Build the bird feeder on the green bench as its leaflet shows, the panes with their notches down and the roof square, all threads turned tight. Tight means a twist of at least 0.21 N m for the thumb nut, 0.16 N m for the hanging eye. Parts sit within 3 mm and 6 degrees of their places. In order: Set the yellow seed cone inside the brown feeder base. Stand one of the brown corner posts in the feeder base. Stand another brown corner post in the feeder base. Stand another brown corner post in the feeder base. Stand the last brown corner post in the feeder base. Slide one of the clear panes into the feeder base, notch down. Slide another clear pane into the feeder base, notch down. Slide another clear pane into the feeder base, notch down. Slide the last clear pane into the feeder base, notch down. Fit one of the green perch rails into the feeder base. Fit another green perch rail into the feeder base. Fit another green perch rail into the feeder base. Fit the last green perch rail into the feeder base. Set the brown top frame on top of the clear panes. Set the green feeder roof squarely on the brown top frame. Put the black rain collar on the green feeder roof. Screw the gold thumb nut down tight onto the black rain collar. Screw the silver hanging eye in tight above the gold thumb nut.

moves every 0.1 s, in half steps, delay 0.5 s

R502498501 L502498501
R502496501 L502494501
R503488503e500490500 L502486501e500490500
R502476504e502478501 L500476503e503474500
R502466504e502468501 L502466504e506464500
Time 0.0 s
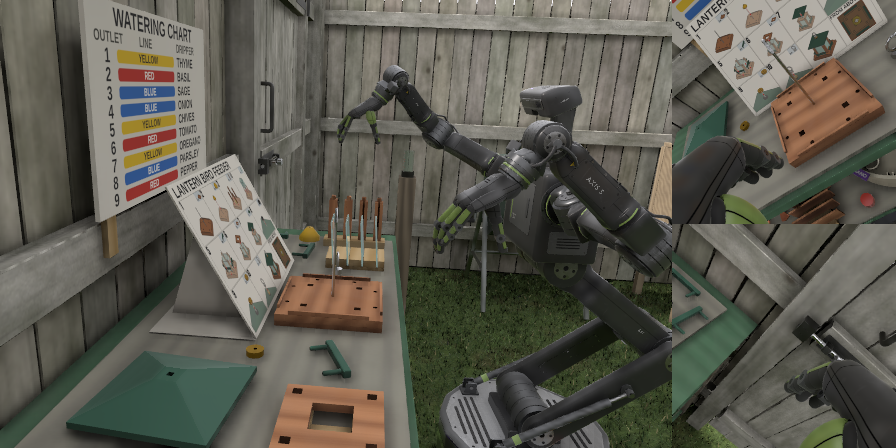C515 R523542666500600500400500499096t515488623i521606624m504606625r487607622l472604602e594538708 L565568474500600500600500500096t515512623i521394624m504394625r487393622l472396602e649565476

R500460503e500462500 L503456503e497464500
R502450501e500454497 L502448501e487466500
R502446501e500450494 L500444500e483466501
R502452501e500456497 L502450501e492462501
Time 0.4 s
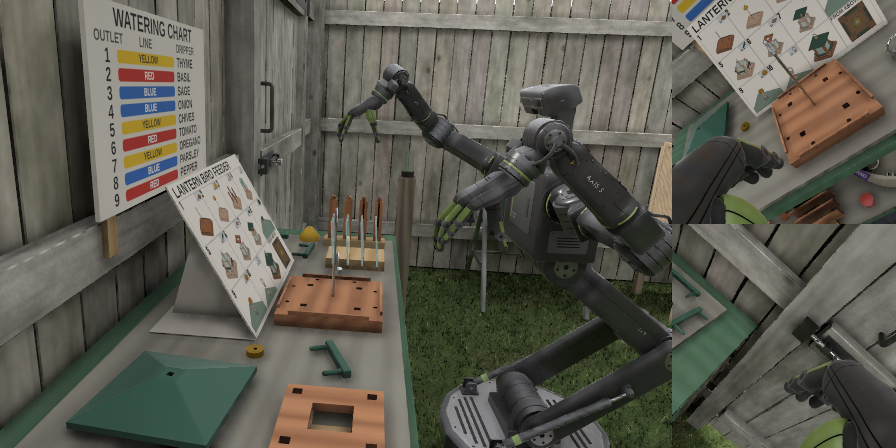C515 R523539666500600500400500499096t515488623i521606624m504606625r487607622l472604602e594535708 L565566474501600500600499500096t515512623i521394624m504394625r487393622l472396602e648563476

R503458503e500460500 L503454503e500460500
R503458503e500460500 L502458504e500460500
R503458503e500460500 L502458504e503458500
R503458503e500460500 L502458501e500460500
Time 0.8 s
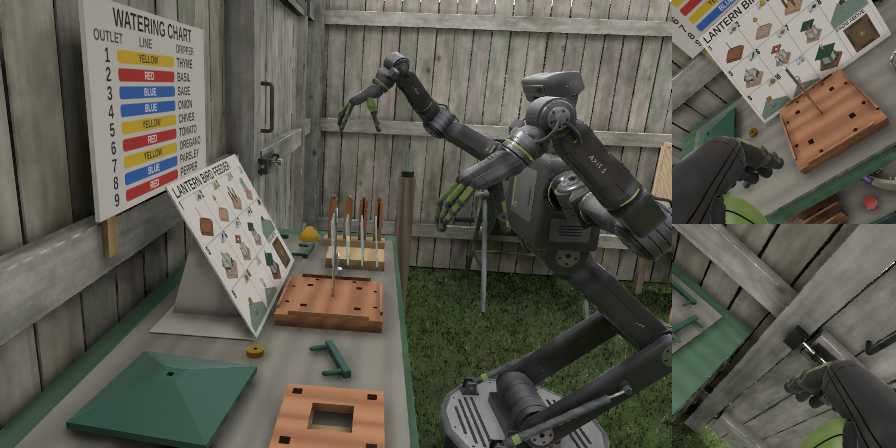C515 R523530666500600500400500499096t515488623i521606624m504606625r487607622l472604602e594528708 L565557474500600500600500500096t515512623i521394624m504394625r487393622l472396602e647557476

R503460503e500460500 L502458501e503460500
R502458501e500460500 L502458501e500462500
R502456501e498458499 L503454503e497460500
R503454503e500458500 L503454503e500458500
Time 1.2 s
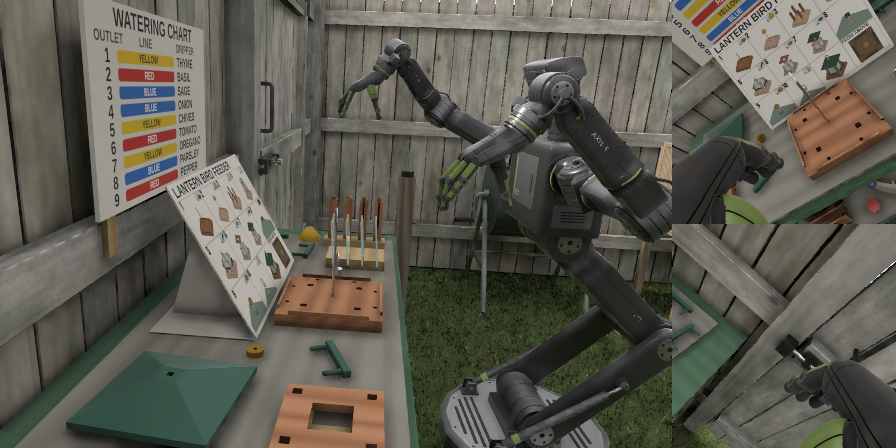C515 R523520666500600500400500499096t515488623i521606624m504606625r487607622l472604602e594517708 L565546474501600500600499500096t515512623i521394624m504394625r487393622l472396602e646546476

R503456503e500458500 L503454503e500456500
R502458504e500458500 L503456503e503456500
R503460503e500460500 L503458503e503456500
R503458503e500460500 L502456501e500460500
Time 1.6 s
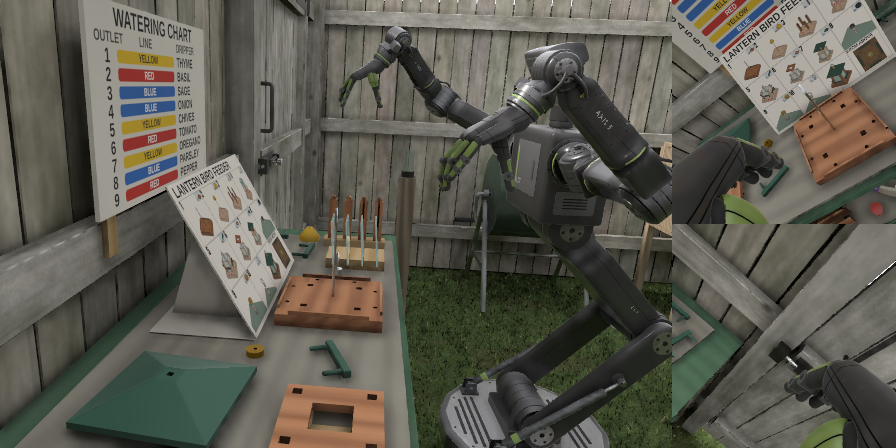C515 R523511666500600500400500499096t515488623i521606624m504606625r487607622l472604602e594508707 L565538474501600500600499500096t515512623i521394624m504394625r487393622l472396602e646538476

R503458503e500460500 L502456501e500458500
R503458503e500460500 L503458503e500458500
R503460503e500462500 L503458503e500462500
R503462503e499462502 L503462503e503460500
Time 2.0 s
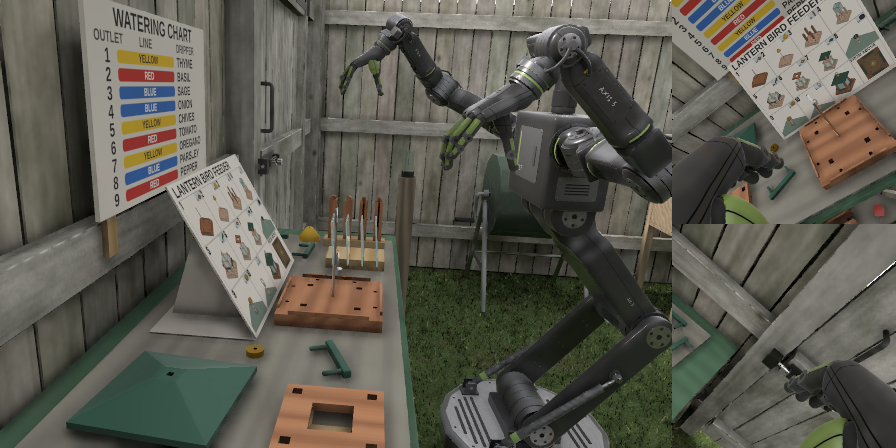C515 R523503666500600500400500499096t515488623i521606624m504606625r487607622l472604602e594501708 L565530474501600500600499500096t515512623i521394624m504394625r487393622l472396602e646531476

R502468504e499466504 L503468503e520448498
R502480504e499476504 L502478504e518458500
R503490503
L503496503
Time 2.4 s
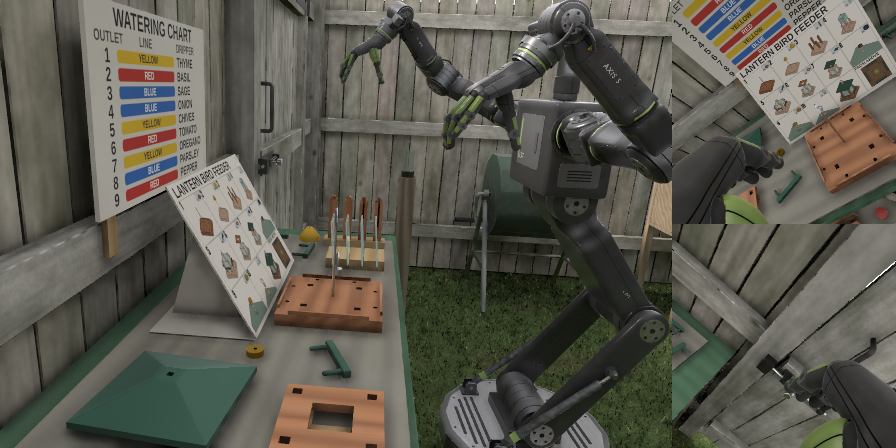C515 R523494666500600500400500499096t515488623i521606624m504606625r487607622l472604602e594492708 L565521474501600500600499500096t515512623i521394624m504394625r487393622l472396602e646521476

hold
hold
hold
hold
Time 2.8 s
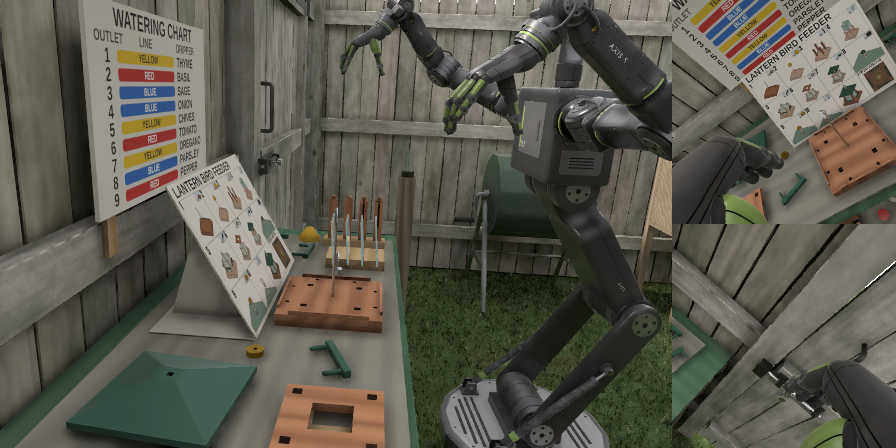C515 R523489666500600500400500499096t515488623i521606624m504606625r487607622l472604602e594485709 L565515474501600500600499500096t515512623i521394624m504394625r487393622l472396602e649511476

R503498503
R503500500497500500500
R504502495493498499500
R508506491490496497500
R509508486487496497500e505500507
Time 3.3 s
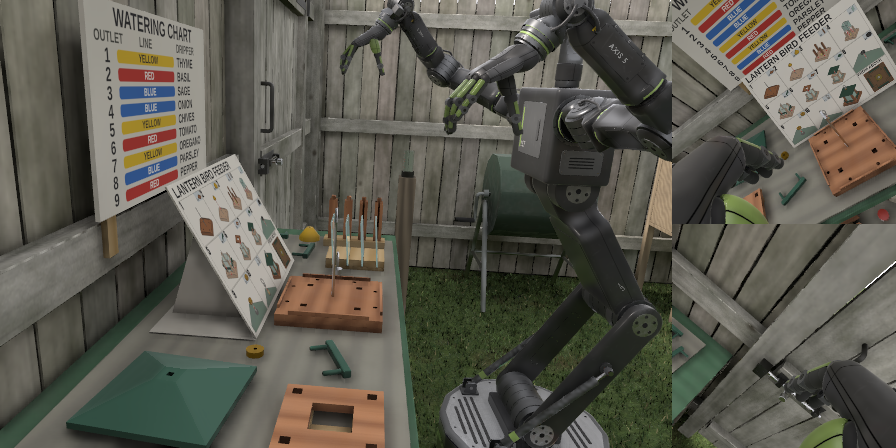C515 R523489666500600500400500499096t515488623i521606624m504606625r487607622l472604602e594485708 L565515474501600500600499500096t515512623i521394624m504394625r487393622l472396602e649512476

R510510482483496496500e505502509
R512510479480494493500e505506509
R516510474475494492500e504508511
R519510471472494490500e505510512
R521510468468494489500e506514515
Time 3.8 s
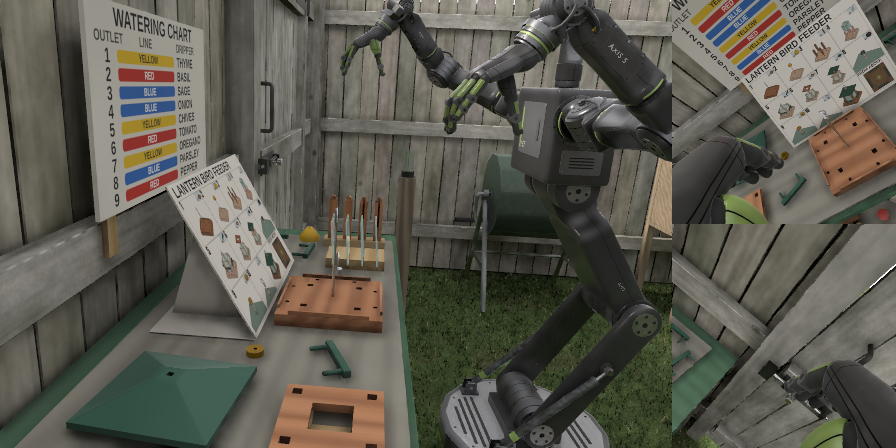C515 R523490663501600495400501497096t515488623i521606624m504606625r487607622l472604602e594486710 L565515474501600500600499500096t515512623i521394624m504394625r487393622l472396602e649512476

R525508467465494486500e507514516
R529504462462494484500e510512516
R532500462459496481500e509516518
R535494461454498477500e512516520
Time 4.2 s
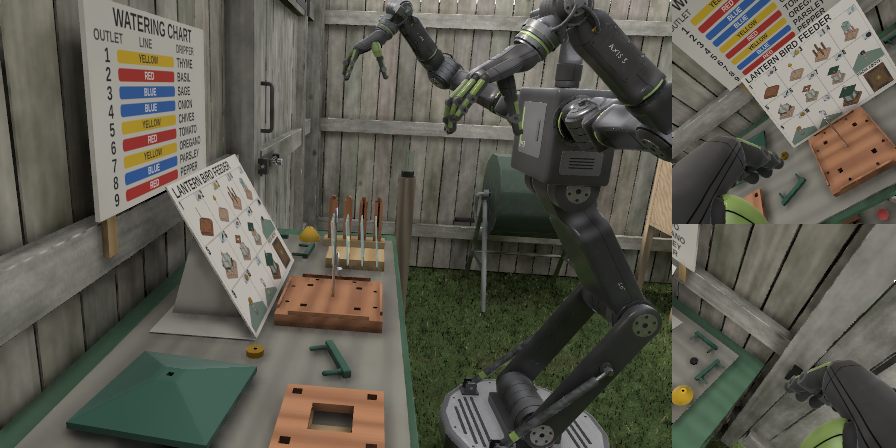C515 R526493657507597479400505493096t515488623i521606624m504606625r487607622l472604602e596487712 L565515474501600500600499500096t515512623i521394624m504394625r487393622l472396602e649512476

R537486466451500475500e513516522
R540480468448500469500e518516523
R539472472445502467500e519516524
R535464477443504462500e519518524
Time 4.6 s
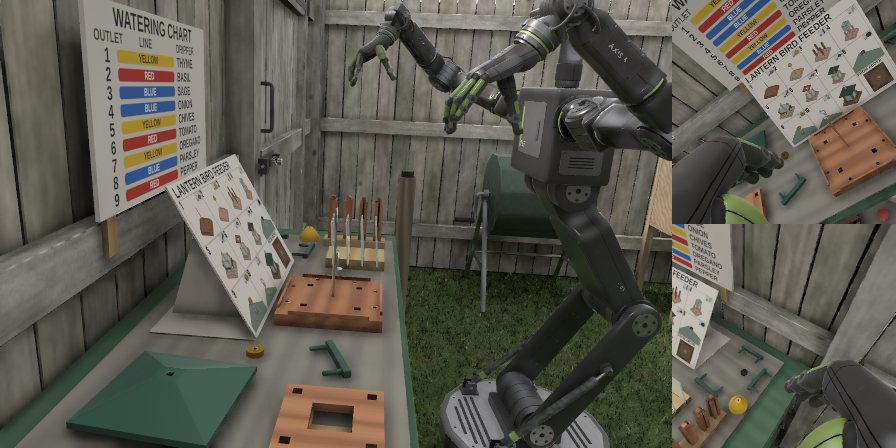C515 R532494648519587454402514486096t515488623i521606624m504606625r487607622l472604602e598491716 L565515474500600500600500500096t515512623i521394624m504394625r487393622l472396602e649512476

R531456484442506457500e518522523
R526450493440508453500e519522524
R519446505439508449500e524522525
R510444516437510445500e526520525
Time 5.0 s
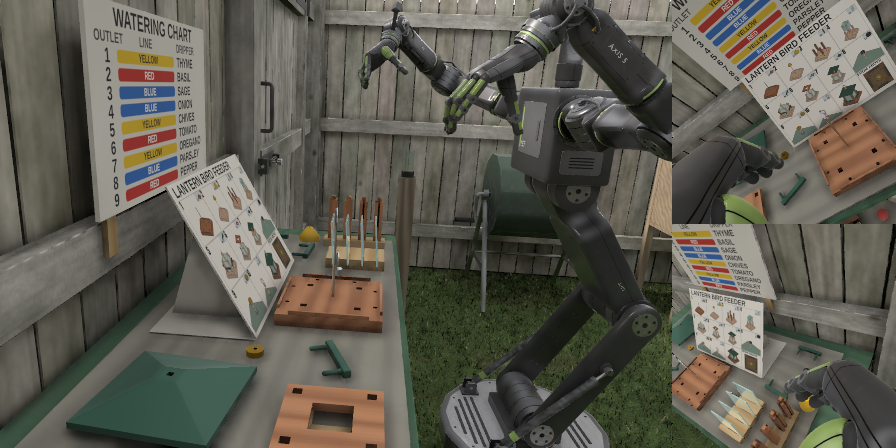C515 R539491639533563429406525479096t515488623i521606624m504606625r487607622l472604602e600493720 L565515474501600500600499500096t515512623i521394624m504394625r487393622l472396602e649512476

R498446527436510439500e525522523
R487448541436512433500e529520524
R476458553437512432500e530520523
R467468564437512429500e530524523 Le497502500
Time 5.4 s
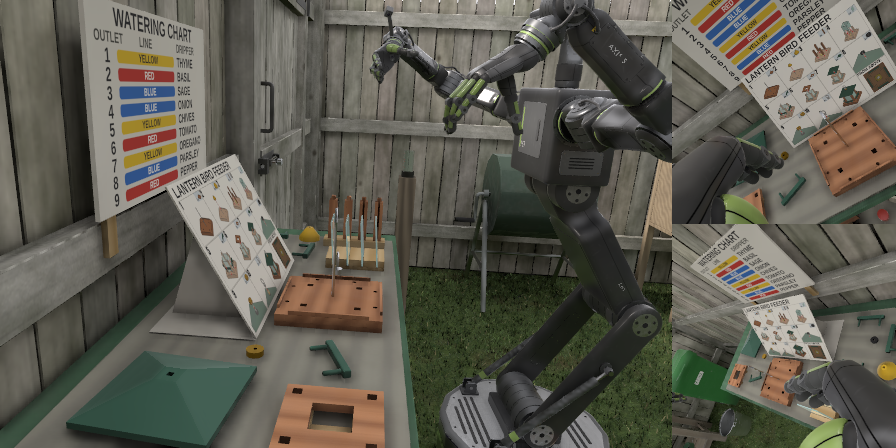C515 R546480634541515410415542468096t515488623i521606624m504606625r487607622l472604602e605497725 L565515474501600500600499500096t515512623i521394624m504394625r487393622l472396602e649512476

R457482571437512426500e532520521
R449498580438512422500e535518521
R447518586437512419500e531524519
R447538586437510419500e534520518
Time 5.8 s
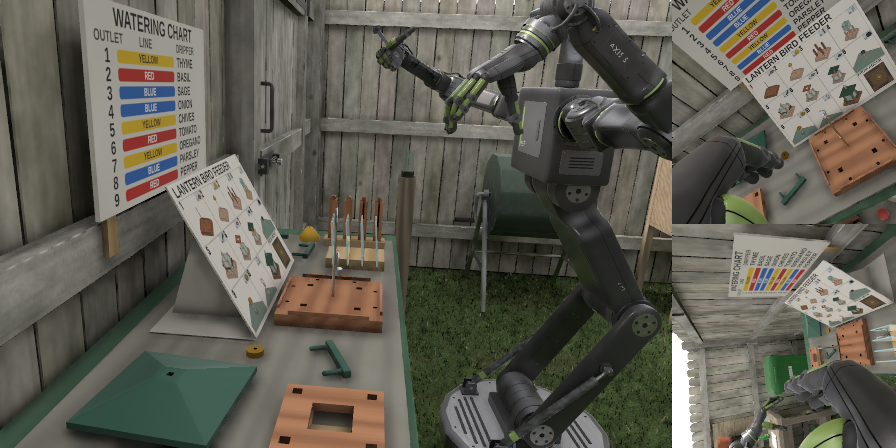C515 R544466640526456414435558450096t515488623i521606624m504606625r487607622l472604602e610501730 L565515474501600500600499500096t515512623i521394624m504394625r487393622l472396602e649512476

R449558585437510419500e536516517
R456576583439510417500e538516516
R466596575440508416500e535516514
R478608567440508416500e538514514
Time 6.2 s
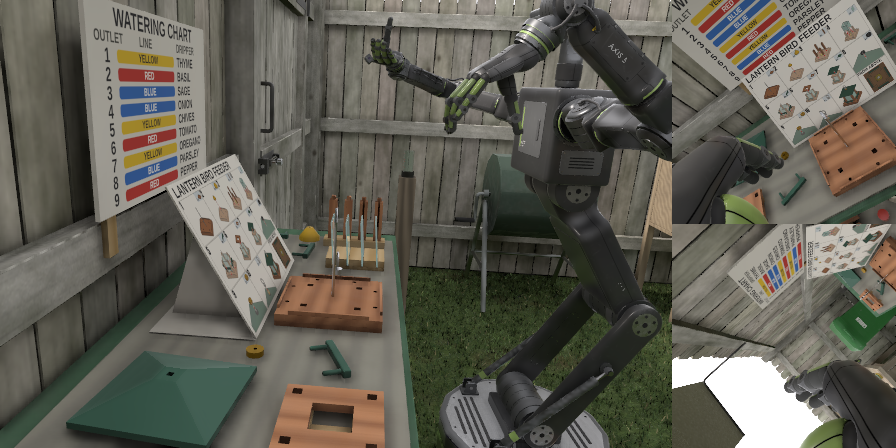C515 R533461656482418445463557427096t515488623i521606624m504606625r487607622l472604602e617506735 L565515474501600500600499500096t515512623i521394624m504394625r487393622l472396602e649512476

R491618558440508416500e538514511
R505624544440506419500e536512510
R518630531439506417500e535510508
R530628520438506415500
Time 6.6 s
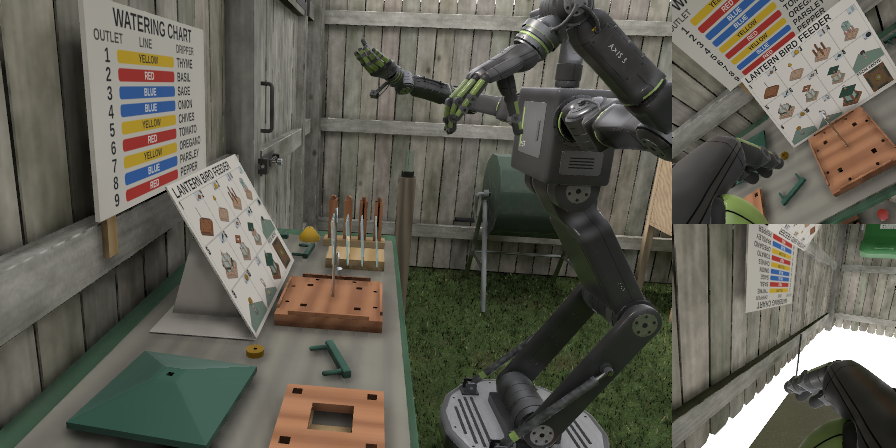C515 R518477678424436491487529405096t515488623i521606624m504606625r487607622l472604602e627511740 L565515474501600500600499500096t515512623i521394624m504394625r487393622l472396602e649512476

R528610510440508419500
R522592502443510421500
R521576497447512427500
R526568493451514430500
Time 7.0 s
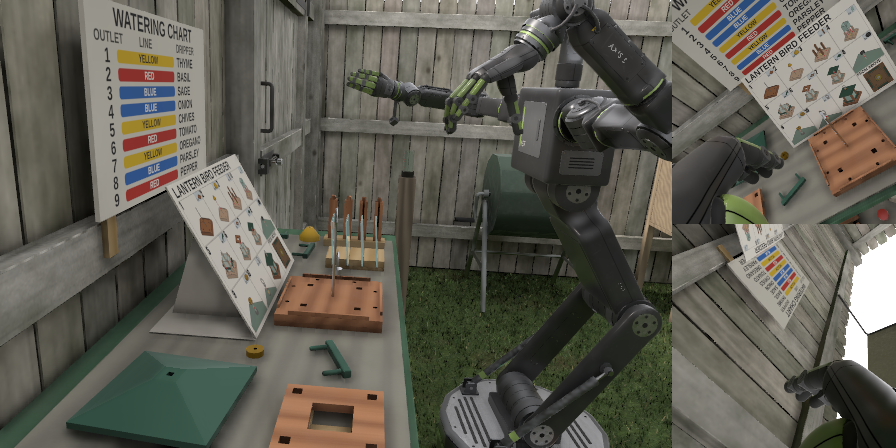C515 R516507690401495512488490401096t515488623i521606624m504606625r487607622l472604602e635513742 L565515474501600500600499500096t515512623i521394624m504394625r487393622l472396602e649512476

R532560493454516433500
R536550491457518436500
R539542488462518439500
R539534488465518445500
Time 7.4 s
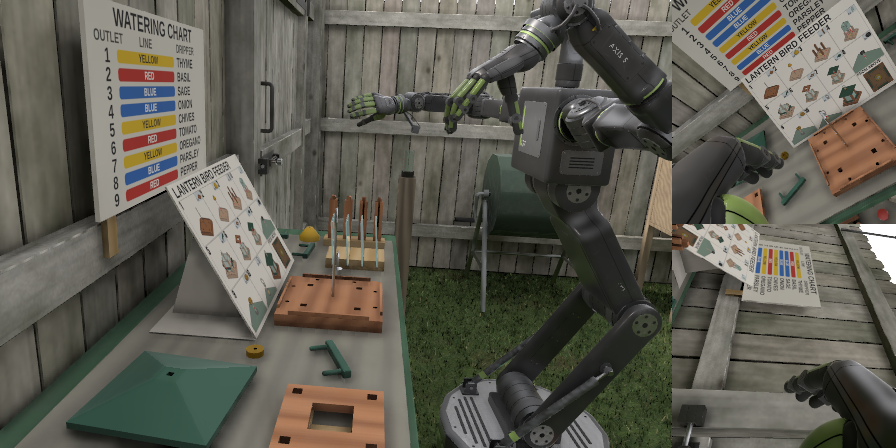C515 R522533692418557507466462414096t515488623i521606624m504606625r487607622l472604602e637514742 L566515474501600500600499500096t515512623i521394624m504394625r487393622l472396602e649512476

R537528490468518447500
R535524490472516453500
R533518489476516457500
R530514489481514461500
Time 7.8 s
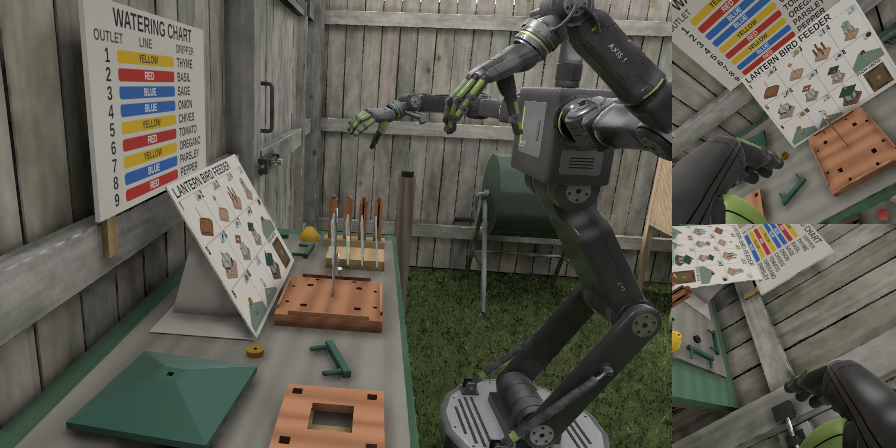C515 R531547689455589490436460434096t515488623i521606624m504606625r487607622l472604602e635514742 L565515474501600500600499500096t515512623i521394624m504394625r487393622l472396602e649512476

R528510492483512465500e494506500
R524506494485510472500e497510500 Le500502500
R521504494488510477500
R517502496491508479500
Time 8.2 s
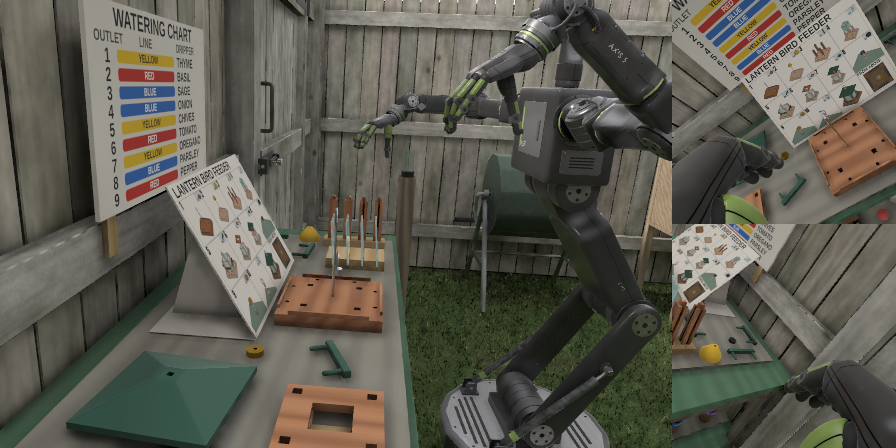C515 R539554685488595472416476452096t515488623i521606624m504606625r487607622l472604602e634514742 L565515474501600500600499500096t515512623i521394624m504394625r487393622l472396602e649512476

R513502497494504485500
R508500499496502492500
R506498500498502496500
hold
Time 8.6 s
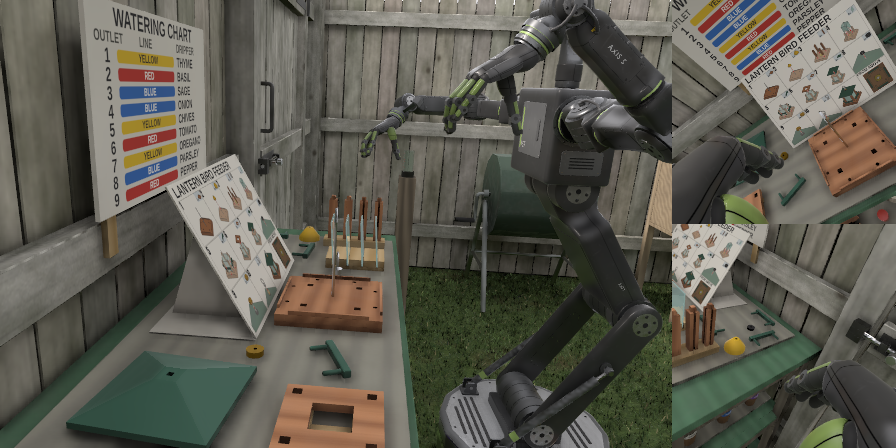C515 R545556683507592461408491461096t515488623i521606624m504606625r487607622l472604602e633516742 L565515474501600500600499500096t515512623i521394624m504394625r487393622l472396602e648513476

hold
hold
hold
hold
